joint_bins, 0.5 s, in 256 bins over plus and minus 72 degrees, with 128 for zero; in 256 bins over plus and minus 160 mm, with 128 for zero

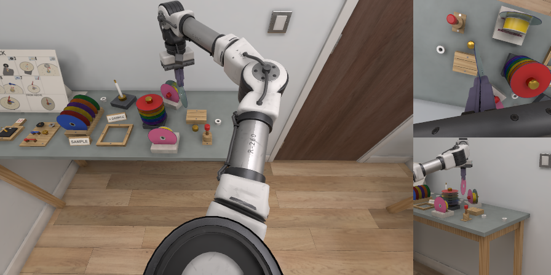R joints 19 105 -88 66 -77 98 17, 842 161 240, 0 0 -100, -52 86 0, 0. Torso joints 611. Base. Camera 247 7 619, 65 5 -76, 8 -100 0

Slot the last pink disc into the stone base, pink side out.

129 127 135 143 127 131 57 0 128 128 128 128
